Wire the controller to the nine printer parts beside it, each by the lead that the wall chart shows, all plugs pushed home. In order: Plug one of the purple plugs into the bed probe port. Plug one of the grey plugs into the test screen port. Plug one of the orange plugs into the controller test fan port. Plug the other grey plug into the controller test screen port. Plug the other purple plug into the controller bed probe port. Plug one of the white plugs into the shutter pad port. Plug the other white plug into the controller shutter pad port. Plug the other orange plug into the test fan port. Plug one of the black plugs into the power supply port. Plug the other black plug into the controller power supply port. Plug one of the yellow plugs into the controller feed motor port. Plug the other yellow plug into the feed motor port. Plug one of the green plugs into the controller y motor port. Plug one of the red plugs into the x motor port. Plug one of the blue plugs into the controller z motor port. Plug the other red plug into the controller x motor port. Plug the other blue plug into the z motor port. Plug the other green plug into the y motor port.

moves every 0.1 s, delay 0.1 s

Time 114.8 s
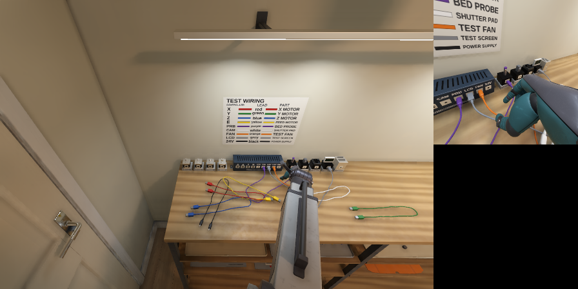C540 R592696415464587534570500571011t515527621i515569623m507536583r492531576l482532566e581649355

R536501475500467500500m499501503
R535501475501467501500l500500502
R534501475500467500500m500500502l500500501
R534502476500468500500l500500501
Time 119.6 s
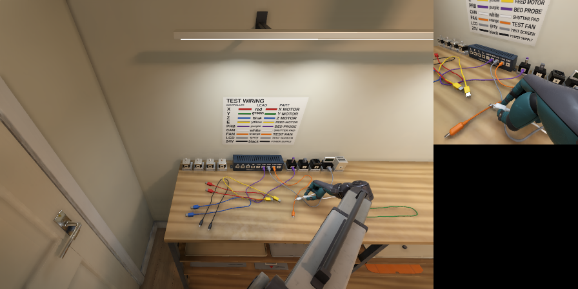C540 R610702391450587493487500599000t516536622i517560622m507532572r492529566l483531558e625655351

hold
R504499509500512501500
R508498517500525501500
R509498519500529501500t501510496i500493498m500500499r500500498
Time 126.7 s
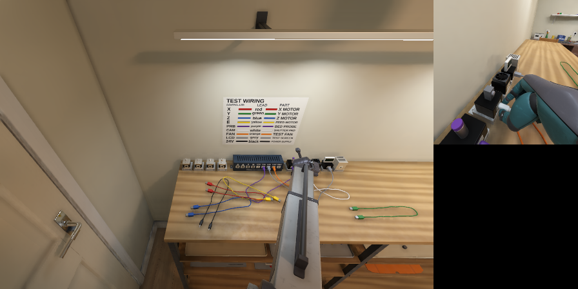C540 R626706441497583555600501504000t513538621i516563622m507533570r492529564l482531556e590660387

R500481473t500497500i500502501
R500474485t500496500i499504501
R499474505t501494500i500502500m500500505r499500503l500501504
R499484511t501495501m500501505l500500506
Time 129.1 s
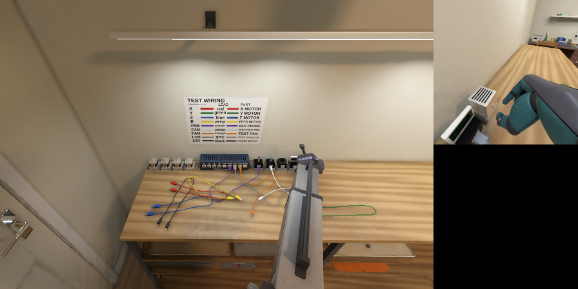C539 R626690438497583555600501504006t515529622i515565623m506536586r492531578l482532570e590645385

B482447500
B483449499
B483451499
B484454500
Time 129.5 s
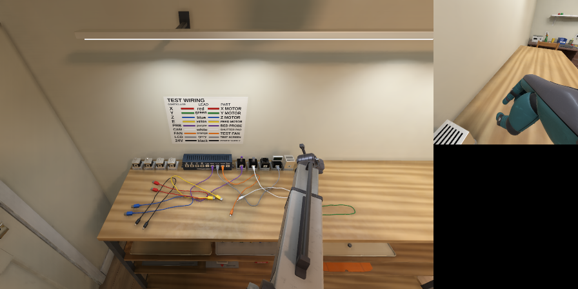C540 R628694436497583555600501504006t515529622i515565623m506536586r492531578l482532570e591649382

B486459500
B488465500
B490471500
B492477500
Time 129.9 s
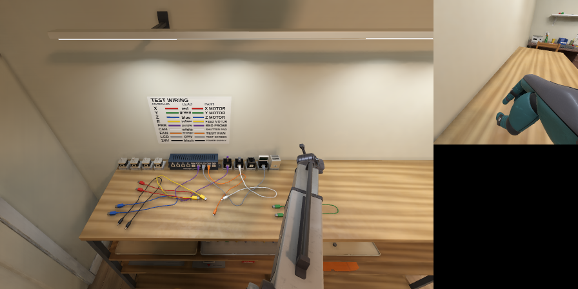C539 R628690432497583555600501504006t515529622i515565623m506536586r492531578l482532570e592645378

B495483500
B497490500
hold
hold
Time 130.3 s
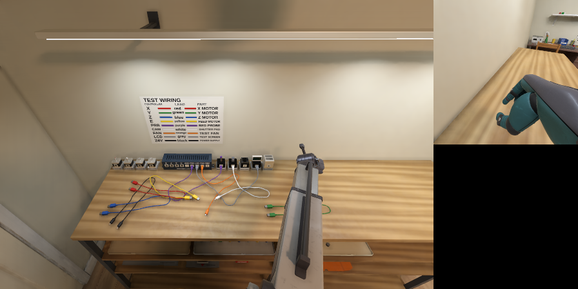C540 R627694439496583555600501506006t515529622i515565623m506536586r492531578l482532570e591649384

hold
hold
hold
hold
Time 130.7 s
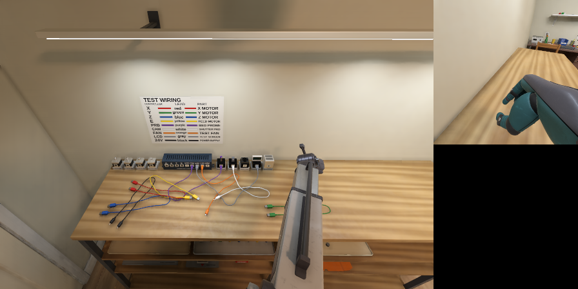C540 R627694439496583555600501506006t515529622i515565623m506536586r492531578l482532570e592649384

R476500494500489500500t500499500i500501500
R453501487499477500500t500497500i500504500
R443501484499472499500
R443500485499471499500
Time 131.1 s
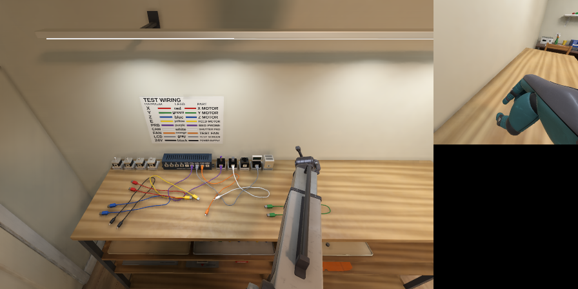C540 R617694436487584553597501522008t515528622i515566623m506536586r492531578l482532570e587649378

R442500485499471500500
R440501484499470500500
R439501484500470500500
R440500485500470500500
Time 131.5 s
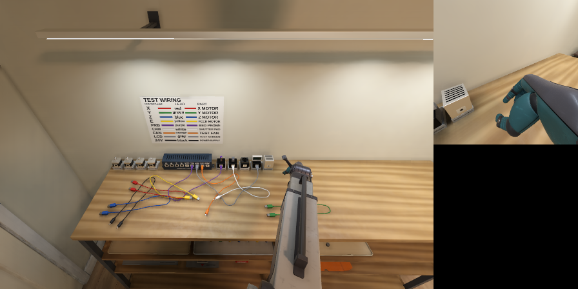C540 R591695428468585542580500560011t515527622i515569623m506537586r492531578l482532570e578648365

R439500485499469500500
R438501485499469500500
R438501486499469500500
R438501486500469500500
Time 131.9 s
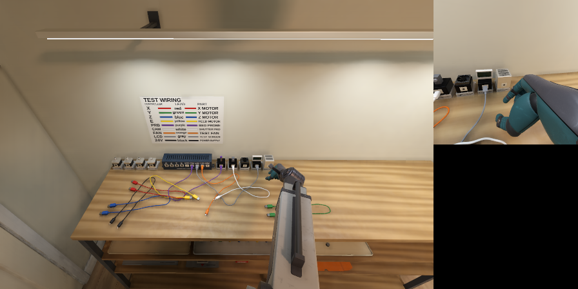C540 R565695420455586524547500588011t515527622i515569623m506537586r492531578l482532570e570648359

R438501486500470501500
R438500486500470501500
R439500486500470500500
R441501486500471500500
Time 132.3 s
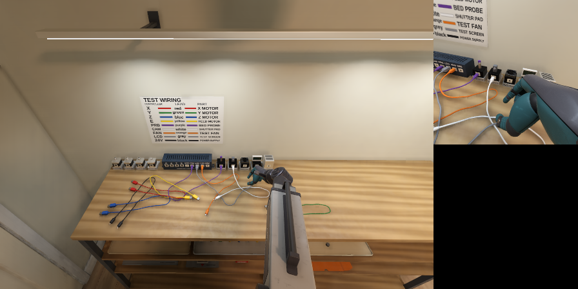C540 R539695412449586503505500600011t515527622i515569623m506537586r492531578l482532570e561648360

R446503488499474500500
R453506489499477500500
R468511493500484500500
R482514497500491501500
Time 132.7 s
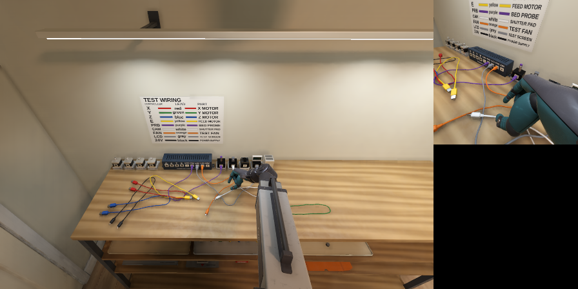C540 R516697405453587483467500594011t515527622i515569623m506537586r492531578l482532570e550649364

R492511499500496501500
R497505500500498501500
R499501500
R499501501
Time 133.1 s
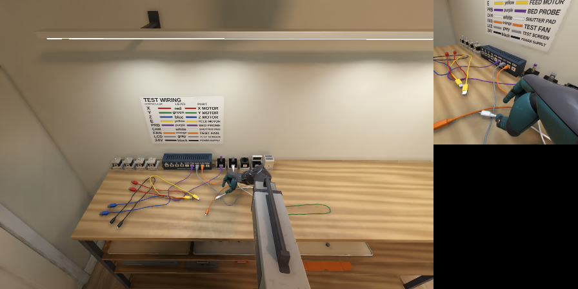C540 R511701403454587480459500591011t515527622i515569623m506537586r492531578l482532570e547652366

hold
R500500501
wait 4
R501500501
hold
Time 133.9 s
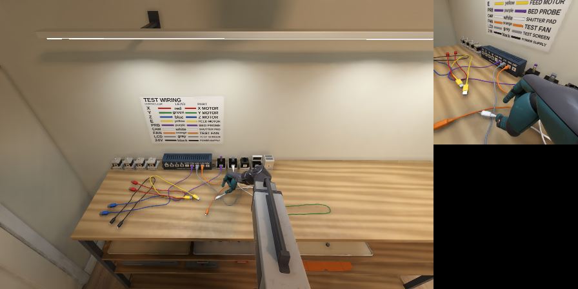C540 R511701403454586480459500591011t515527622i515569623m506537586r492531578l482532570e547653366

R501501501
hold
hold
hold
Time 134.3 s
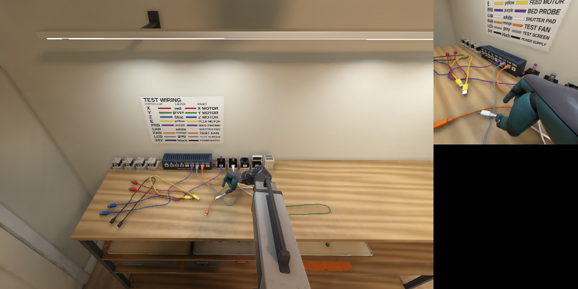C540 R512701404454586480459500591011t515527622i515569623m506537586r492531578l482532570e547653366

R494506497499496499500t500503500
R489512495499493499500i499499500
R487514494500492500500
R488514494500492500500i500498500
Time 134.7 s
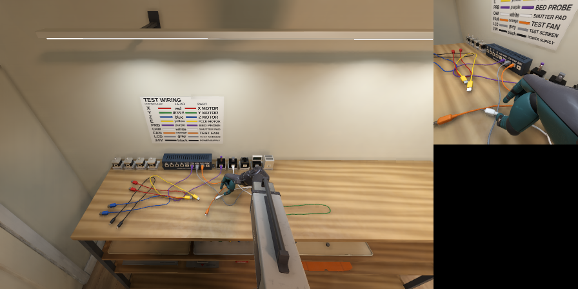C540 R509704402456587476453500588009t515529622i515569623m506537586r492531578l482532570e546655367

R490512496500494500500i500497500
R493511497500496500500t500502500
R495510498t500504501i500497500
R497509499499499500500t500504500i500496499
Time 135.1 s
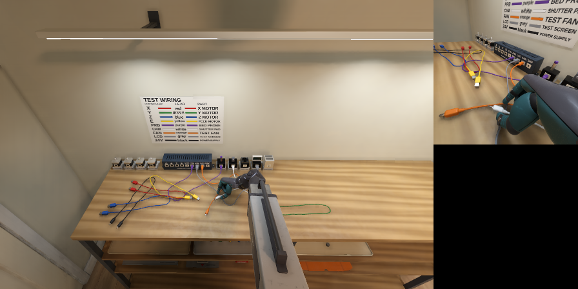C540 R505710399458587473446500584006t515530622i515566623m506537586r492531578l482532570e543659368

R498506500t500504500i501495499
R499504501t500505500i500498500
R500501501i500502500
Rt500504500
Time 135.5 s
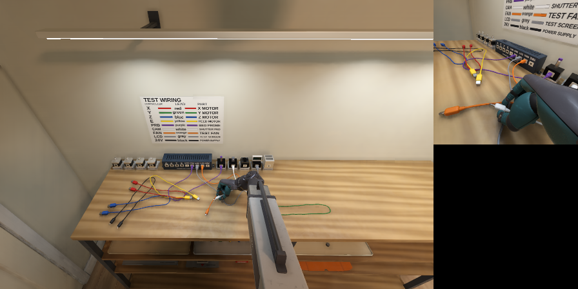C540 R504712399458587472445501584000t515535622i516562622m506537586r492531578l482532570e542661369

Ri500498500
Ri501496499
Rt500500499i500499500
Rt501507497i501494499m500499499r500500499l500500499
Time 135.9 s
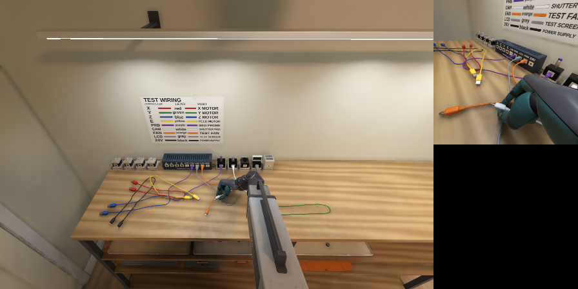C540 R504712399458587472445501584000t515537622i516563622m506537586r492531578l482532570e542661369

R500499500t501514494i501488497m500498496r500499496l501499497
R500498500t502518492i503482495l501499496
R500496501t502517493m500498496r500499496l502499496
R500493501m500498496r500499496l502500496
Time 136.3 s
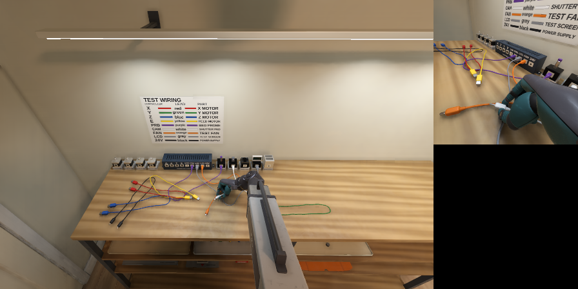C540 R504711399458587472446501584000t515539621i516561622m506535583r492531575l482531567e542661368

R500489501m500498496r500499496l501500496
R500486501m501499496r500499496l501499496
R500484500m501499496r500499496l500499496
R500484500m500499496r500499496l501500496
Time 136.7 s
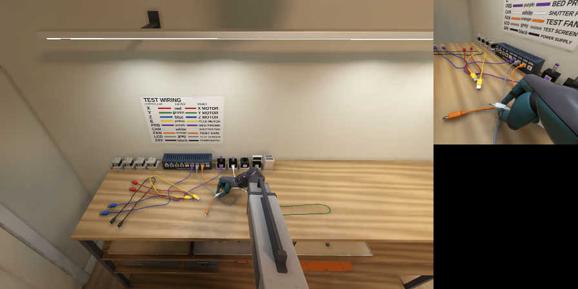C540 R504705399459587472445501584000t515539621i517562622m507533579r492529570l484530561e542656368

R500487501m500499496r500499496
R500491501m500499496r500499496l500500498
Rm500499496r500500496l500500498
hold
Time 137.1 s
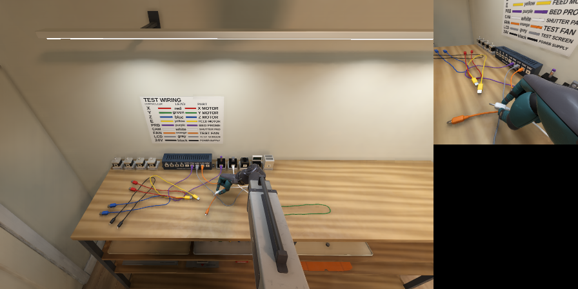C540 R504701399458587472446501584000t515539621i517562622m507532575r492528567l484531558e542652368

R500500501t503516493m500500497r500500497
hold
R499500503500502500500
R491500513500513500500
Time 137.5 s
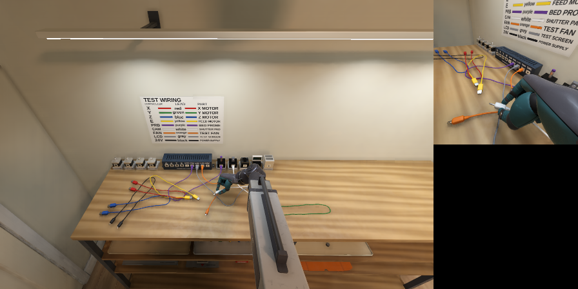C540 R504701399458587472446501584000t516539621i517562622m507532571r492528565l483531556e542652368

R482499523500524500500
R479499526500528500500
R479499525500528501500
R478499524501529501500
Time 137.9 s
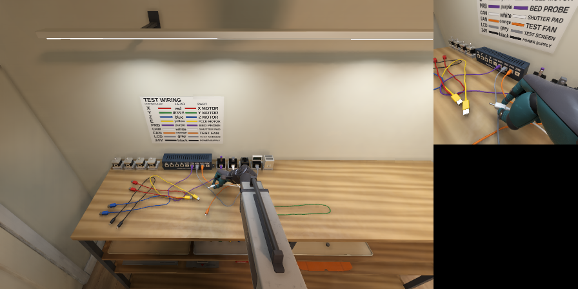C540 R496701410451586489481502598000t516539621i517562622m507532571r492528564l483531556e531652365

R477499524501531500500
R476499522501531500500
R476499520501530500500
R476498517501529500500
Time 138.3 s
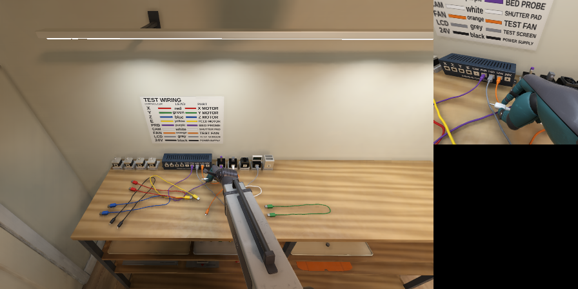C540 R487700418450586509520502598000t516539621i517562622m507532571r492528564l483531556e518652363

R477498516501528501500
R476498514501529501500
R475499513501530500500
R475499511501531499500
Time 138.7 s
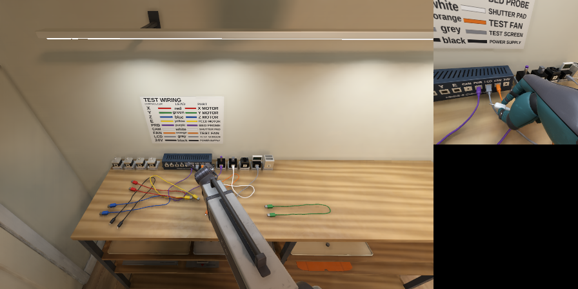C540 R477700425457586529558502581000t516539621i517562622m507532571r492528564l483531556e498652364

R474499509501531500500
R475498507501530500500
R476499506500529500500
R476499504500529500500
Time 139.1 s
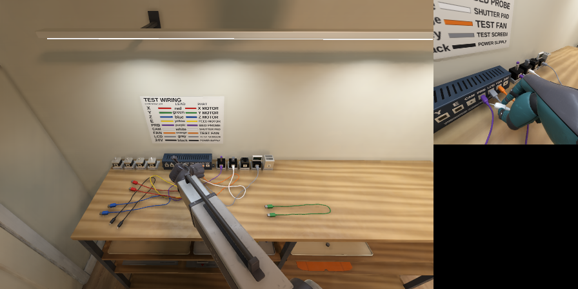C540 R467699429474585545588501548000t516539621i517562622m507532571r492528564l483531556e474652369

R475500503500529500500
R477502504500527499500
R481504506500522499500
R488507508500515500500
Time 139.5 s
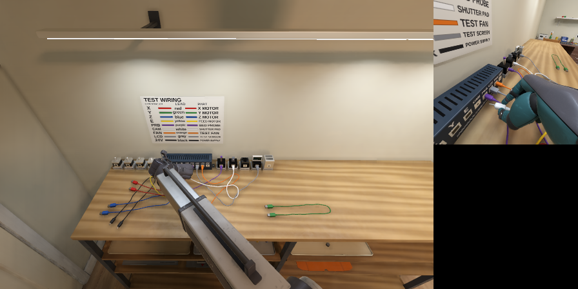C540 R457700430497585553600500506000t516539621i517562622m507532571r492528564l483531556e447654381

R495510510500507500500
R499511510499503500500
R500509510
R501505507t504516494m500500499r499501498
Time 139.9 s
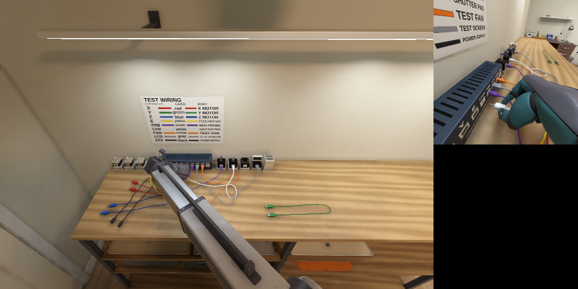C540 R456703434500585553600500499000t516539621i517562622m507532571r492528564l483531556e444657386

R501502504
R501501501
hold
hold
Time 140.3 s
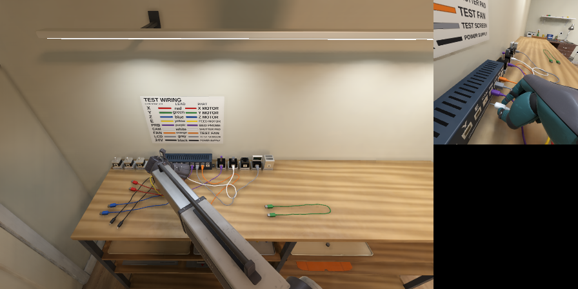C540 R456705435500585552600500499000t516539622i517562622m507532570r492529564l483531556e443658387

hold
hold
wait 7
R502499502501500500500
R503498504502500500500
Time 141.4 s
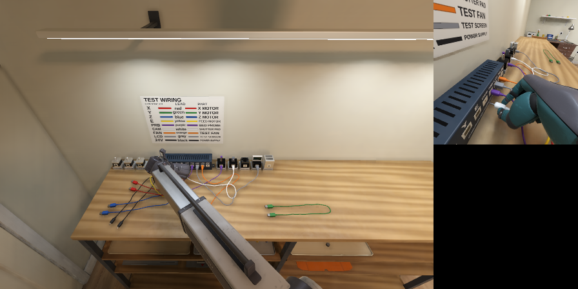C540 R456705435500585552600500499000t517539622i517562622m507532570r492529564l483531556e443658387

R502499505502500500500
R501500505
R501500505
R501499505
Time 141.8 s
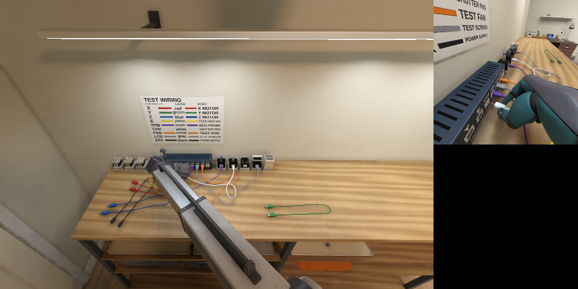C540 R456704437500584554600500499000t517539622i517562622m507532570r492529564l483531556e444658388

R501499504
R501500504
hold
hold
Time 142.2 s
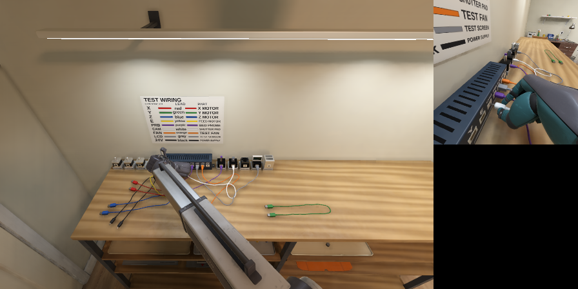C540 R456704438500584554600500499000t517539622i517562622m507532570r492529564l483531556e444658389

hold
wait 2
R501500502t503523489i503475491l500500501
R500500504t503524487i504473489
R500500506t504526487i504471488r500500499
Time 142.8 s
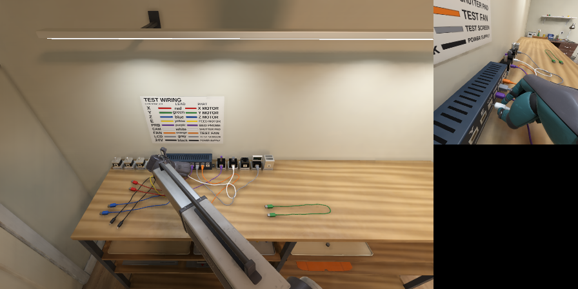C540 R456704439500584554600500499000t517540622i519562622m507532570r492529564l483531556e444658390

R499500506l501500501
R500501506t506528485i506469487
R500501506t505529484i506468486
R500501507
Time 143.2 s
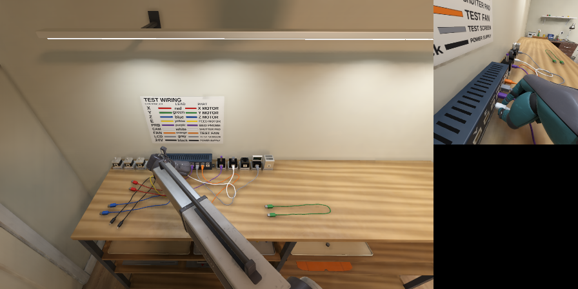C540 R456704440500584554600500499000t516540622i516561622m507532570r492529564l483531556e443658392

R499501508t506529484
R499501508
R499502508
hold
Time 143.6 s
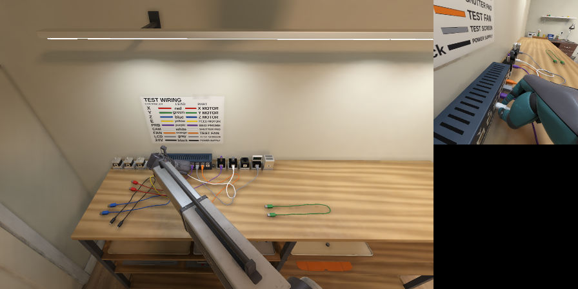C540 R456704442501584554600500499000t515540621i516562622m507532570r492529564l483531556e443658393

R499501506
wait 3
R500502504t504515494i503483495
Rt501500500i500499500r500501500l499500500
R501501502t500499500i500501500r500500499l500500501
R502498500r500500499l501500500
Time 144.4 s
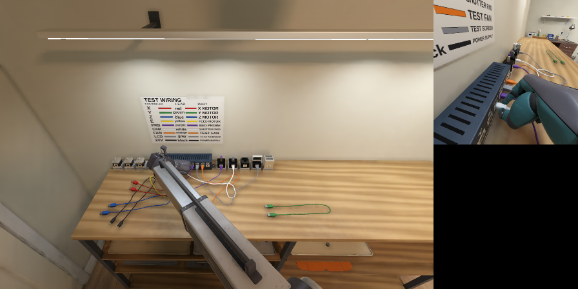C540 R456704442501584554600500499000t514540621i516563622m507532570r492529564l483531556e443658394

R502487493500499500500t500500499i500501500r500499500l501500500
R502476487500497500500t500500499
R505475485500492500500t500497499i499504500m500500501r500500501l500500501
R508483486500487500500t500492500m500500503r500500503l500500505
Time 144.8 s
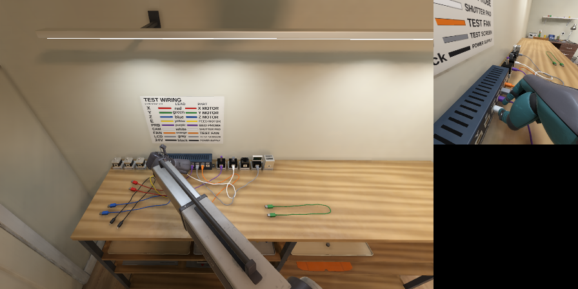C540 R456697438498584554600500503000t514538621i516564622m507532570r492528564l483531556e446651387

R512491486499481500500t501489501i500506500m500502511r499502507l500499507
R515496485499475500500m500501508r499501507l500501507
R517499484500471500500i500502501l500501505
R517500483500470500500m500501505r500501503
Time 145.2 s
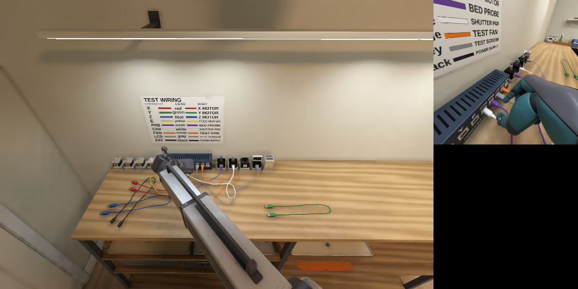C540 R460694433485585551596500528008t515529622i515570622m507533579r492530571l482530562e457649377

R518500484500470500500t500499500i500498500m500501505r500501503l500500505
R518501484500469500500r500501503l500500505
R517501485499470500500m499501503r500501503
R516501486499471500500m499501502r500501502l500501502
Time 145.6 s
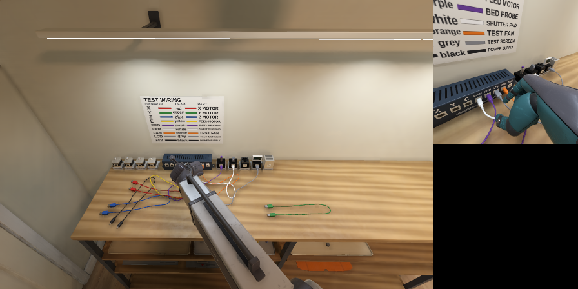C540 R467694425464585539574500568010t515527622i515569623m507534584r492531575l482531567e479648364

R516501486500470500500m500501502l500501502
R516500485500469500500m500502502r500500501
R517500485500469500500m500501501l500501502
R517501486499469500500
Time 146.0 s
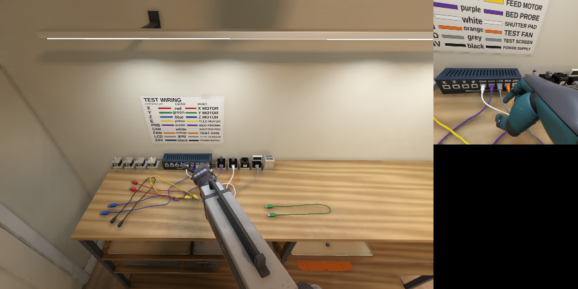C540 R473694418452585519537500593010t515526622i515568623m506536586r492532578l482532570e499648359

R516501486499468500500
R515500486500468500500
R514499487500469500500
R513500487500470501500
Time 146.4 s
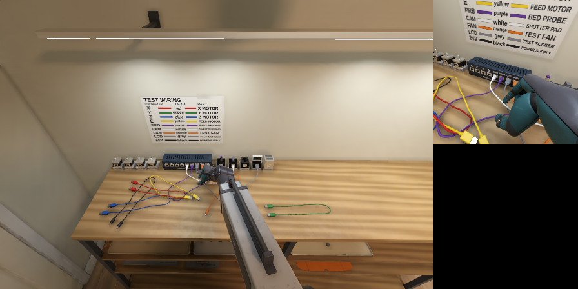C540 R479695410449586496492500600011t515526622i515568623m506536587r492531578l482532571e516647362

R513500487499470501500
R513501486499469500500
R513501485499468500500
R513501485499468500500
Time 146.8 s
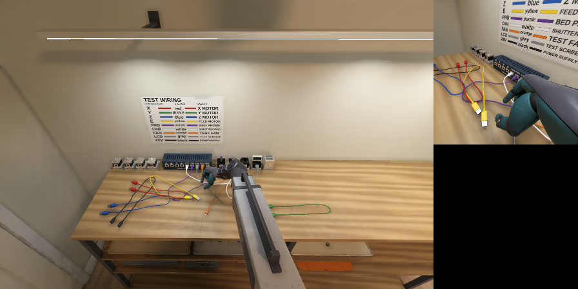C540 R485694403456586475450500587011t515526622i515568623m506536587r492531578l482532571e527647370

R513501486499468500500
R512501486499469500500
R511502487499473499500
R509505490499478499500
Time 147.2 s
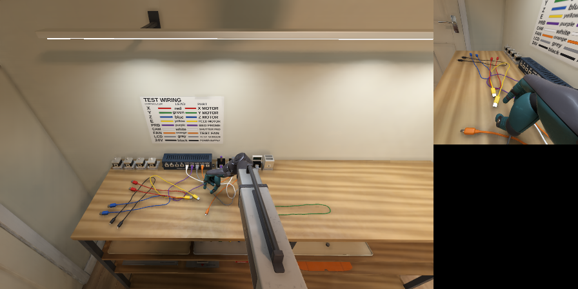C540 R492695395474587458414499552011t515526622i515568623m506536587r492531578l482532571e532648382

R506511493499485500500
R504514496499491500500
R502511499
R500506500500498500500
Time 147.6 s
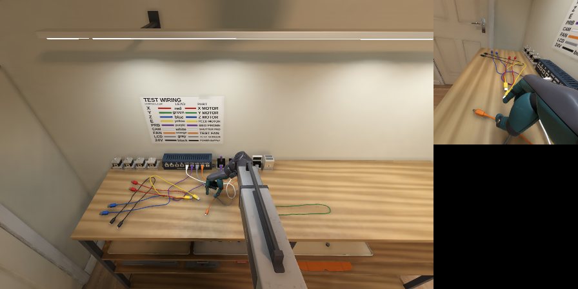C540 R495699392483587453406500535011t515526622i515568623m506536587r492531578l482532571e532651385

hold
R500500501
hold
hold
hold
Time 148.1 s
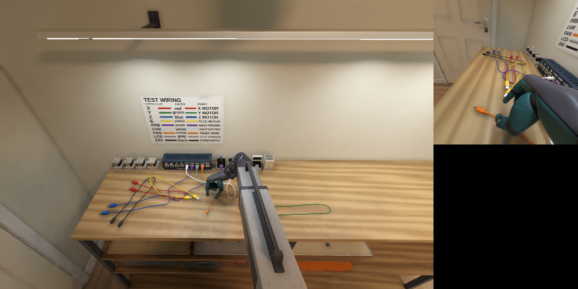C540 R495700392483587453406500533011t515526622i515568623m506536587r492531578l482532571e532653386

R496502490
R492504481499500500500
R494503484
R497502493
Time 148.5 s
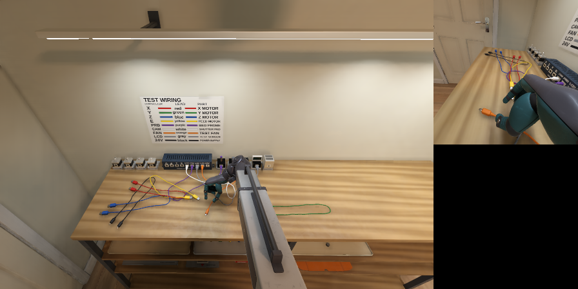C540 R493701387483587453406500533011t515526622i515568623m506536587r492531578l482532571e531653382

R499501498
hold
hold
R498508495500499500500
R495516488
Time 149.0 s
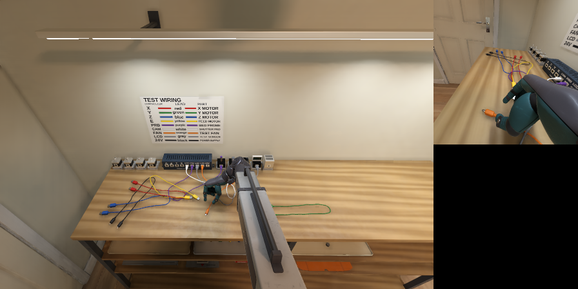C540 R492701386483586453406500533011t515526622i515568623m506536587r492531578l482532571e530653380

R495519487
R496517489500499500500t500501500i500501500
R497515492t500504500i500498500
R498512496
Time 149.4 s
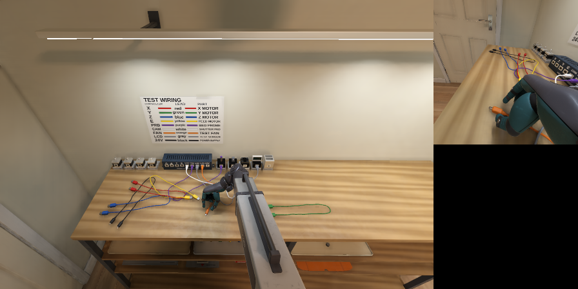C540 R491709380484586452405500532011t515527622i515569623m506536587r492531578l482532571e529659375

R499508498t500504500
R500503500t500504500i500497500
hold
Ri500497500
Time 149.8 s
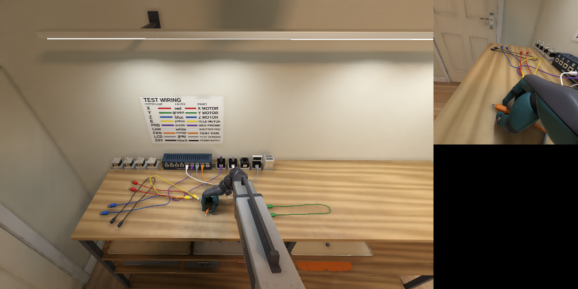C540 R490712379484586452405500532005t516531622i516566623m506536587r492531578l482532571e528662374

Rt499504500i501496499
R500502501i501495499
Rt499504500i500498500
R500501501t498504500i499503501
